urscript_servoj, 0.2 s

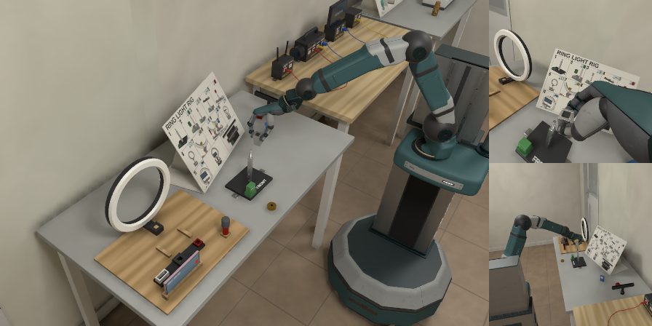R joints 55 24 100 10 35, 457 -507 207, 42 1 -91, 13 -99 6, 20, tips 15 27 124, 21 62 125, 4 62 125. Torso joints 519. Base. Camera 1512 163 1148, -63 -43 -65, -59 81 3
servoj([0.9557, 0.4168, 1.7381, 0.1786, 0.6167])
rq_move(202)
set_thumb([0.015, 0.027, 0.124])
set_index([0.021, 0.062, 0.125])
set_middle([0.004, 0.062, 0.125])
set_torso([0.519])
set_base([0.000, 0.000, 0.0000])

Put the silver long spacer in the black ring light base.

servoj([0.9478, 0.4182, 1.7748, 0.0516, 0.7588])
rq_move(241)
set_thumb([0.016, 0.041, 0.121])
set_index([0.020, 0.053, 0.122])
set_middle([0.004, 0.057, 0.123])
set_base([0.000, 0.000, 0.0006])
